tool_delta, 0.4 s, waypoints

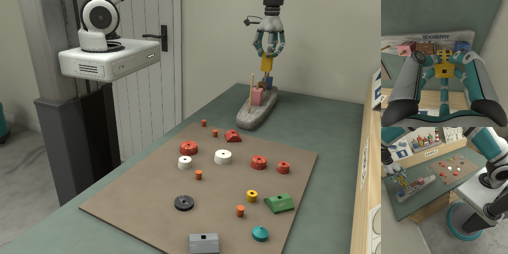R 322 258 1220, 0 100 -1, 98 0 19, 41, tips 0 -27 147, 27 -8 146, 16 23 146, -17 24 147, -27 -8 146. Base. Camera 1292, 0 44 90, 100 -1 0

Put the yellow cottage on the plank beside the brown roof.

R500499545500500500485t500504499i496504499m495493497r505492497l507504497 B500500500
